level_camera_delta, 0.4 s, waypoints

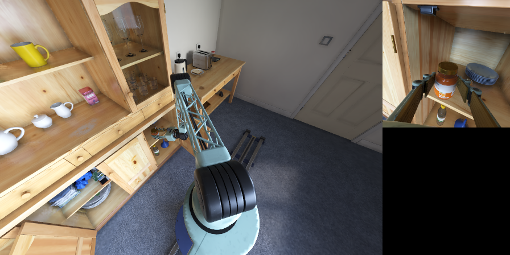R -358 1009 823, -88 36 31, 33 -2 94, 70. Camera 1584, 0 74 67, 100 0 0

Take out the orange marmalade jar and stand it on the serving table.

R620413486499520502490
